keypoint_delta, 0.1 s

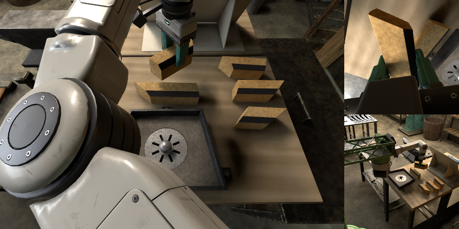R 7 329 365, -1 100 1, 61 1 -79, 47. Base. Head 6 62. Camera 1322, 0 88 47, 100 0 0

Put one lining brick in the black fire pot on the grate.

R503498480498501485502501512 B500500500 E500500
